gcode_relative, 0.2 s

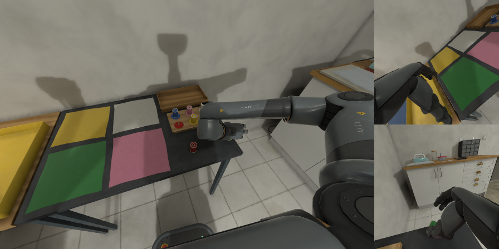R 493 -309 65, 61 -31 -73, -39 -92 6, 54, tips 17 11 123, 27 82 124, 6 82 124, -13 40 67. L 341 501 230, 0 0 -100, -100 0 0, 96, tips 17 13 122, 29 -106 123, 6 -107 125, -18 -107 121. Base. Head -12 48. Camera 127 -16 553, 65 -14 -74, -21 -98 0

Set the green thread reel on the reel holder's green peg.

T1 G91 G1 X-1.3 Y-2.5 Z-1.8 A1.4 B-2.0 C-5.5 S54.2
